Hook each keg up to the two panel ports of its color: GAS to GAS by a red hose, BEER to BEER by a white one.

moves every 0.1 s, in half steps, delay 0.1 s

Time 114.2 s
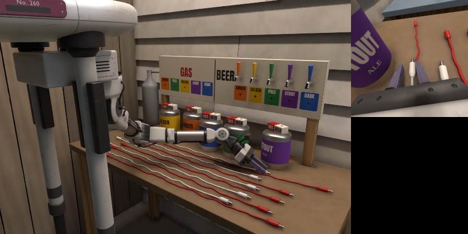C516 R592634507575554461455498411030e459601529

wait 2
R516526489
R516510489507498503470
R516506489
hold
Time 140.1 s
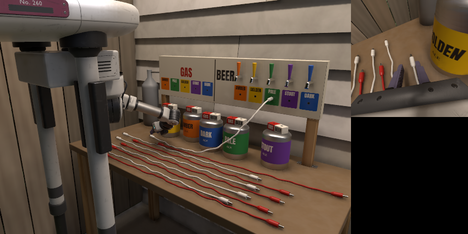C516 R466628611452556567582502557031e418560542

hold
R500498500
hold
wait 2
R493510515500504500500
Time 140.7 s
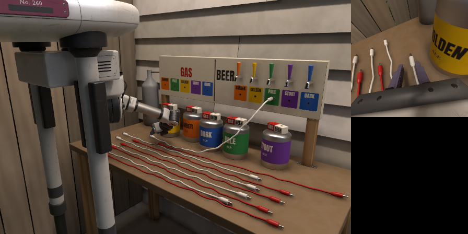C516 R466629612452557567582502557031e418560542

R486520528500508500500
R484524532500508500500
R487524526500508500500
R490524520
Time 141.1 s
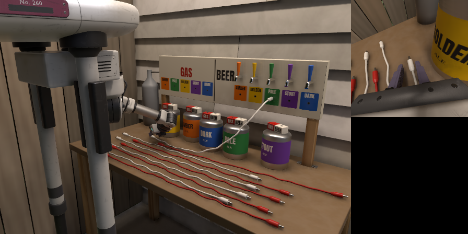C516 R464633617455556569584502554031e417561541

R491524515
R497516507
hold
hold
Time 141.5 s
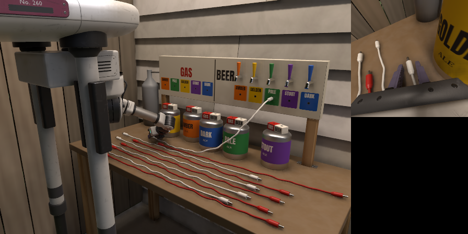C516 R463637619456556570585502552031e417564541

R500500500500500500469
hold
hold
hold
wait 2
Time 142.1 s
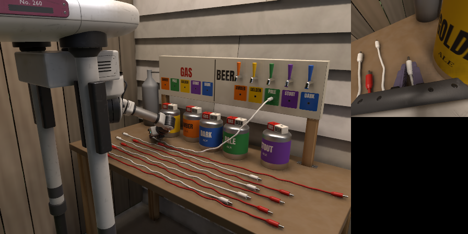C516 R463637619456556570585502552014e417564541

hold
hold
hold
hold
R505474493
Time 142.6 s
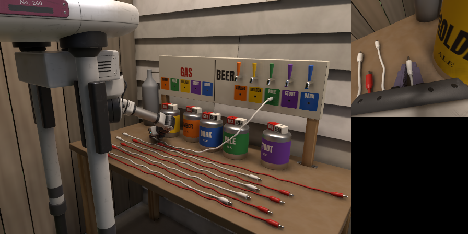C516 R463637619456557570585502552014e417564541

R512448482494500497500
R522426457478500486500
R531420435460498476500
R538424420445498467500
